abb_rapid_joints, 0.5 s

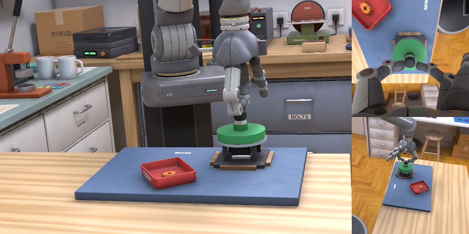R joints -10 25 -1 95 -19 71 -167, 612 95 132, 0 0 -100, -92 39 0, 25, tips 0 -25 158, 30 124 157, 0 23 160, -30 125 156. Torso joints 697. Camera 1838 -117 445, -97 6 -25, 8 99 -8
MoveAbsJ [-10.3,24.6,-0.7,94.9,-19.1,70.8,-167.2], vmax, fine, tool0;
g_MoveTo 24.8;
Set_thumb [0.0,-25.3,158.3];
Set_index [30.3,124.5,157.0];
Set_middle [0.0,22.8,160.5];
Set_ring [-30.3,124.9,156.4];
Set_torso [697.3];

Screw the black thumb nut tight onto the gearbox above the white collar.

MoveAbsJ [-11.2,24.9,-1.7,94.6,-19.1,71.4,-162.4], vmax, fine, tool0;
g_MoveTo 3.3;
Set_thumb [0.0,-18.6,155.3];
Set_index [30.3,122.0,158.9];
Set_middle [0.0,11.4,155.7];
Set_ring [-30.3,122.4,158.9];
